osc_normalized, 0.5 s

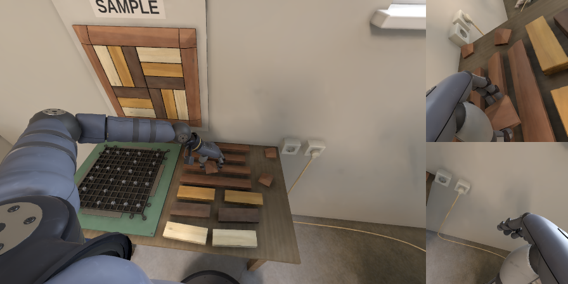R 381 -360 386, 0 0 -100, 100 0 0, 96, tips 15 -12 123, 21 106 124, 4 106 125, -13 107 122, -28 104 102. L 502 210 58, -2 2 -100, -56 83 2, 45, tips 15 -17 124, 24 -78 126, 6 -77 125, -10 -42 57, -21 -41 53. Base. Head 24 47. Camera 123 32 656, 62 28 -73, 41 -91 0

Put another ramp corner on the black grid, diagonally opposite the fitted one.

[0.000, 0.000, 0.000, 0.000, 0.000, 0.000, -1.00, 0.000, 0.000, 0.000, 0.000, 0.000, 0.000, 0.000, 0.000, 0.000, 0.000, 0.000, 0.000, 0.000, 0.000, 0.000, 0.057, 0.382, 0.001, 0.000, -0.004, 0.568, 0.36, 0.000, 0.000, 0.000, 0.000, 0.000, 0.000, 0.000, 0.000, 0.000, 0.000, 0.000, 0.000, 0.000, 0.000, 0.000, 0.000, 0.000, 0.000, 0.000, 0.000]
